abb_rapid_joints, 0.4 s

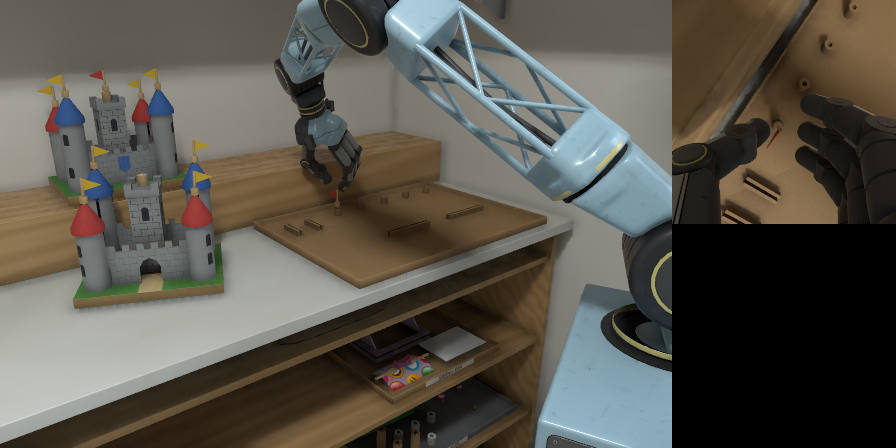R joints -8 50 -51 79 16 56 136, 768 -402 106, -6 -42 -91, -99 -11 12, 27, tips 0 -26 176, 30 24 178, 0 24 178, -30 24 178. Torso joints 395. Camera 115 728 455, 47 -81 -34, -87 -50 -2
MoveAbsJ [-7.6,50.1,-51.2,78.6,16.0,56.0,136.1], vmax, fine, tool0;
g_MoveTo 26.8;
Set_thumb [0.0,-26.2,176.1];
Set_index [30.3,23.9,177.9];
Set_middle [0.0,23.9,178.4];
Set_ring [-30.3,24.0,178.3];
Set_torso [394.8];

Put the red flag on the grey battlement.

MoveAbsJ [-8.6,51.7,-52.2,78.9,15.8,55.1,138.3], vmax, fine, tool0;
g_MoveTo 27.0;
Set_thumb [0.0,-26.6,176.0];
Set_index [30.3,23.9,177.8];
Set_middle [0.0,23.9,178.2];
Set_ring [-30.3,23.9,178.4];
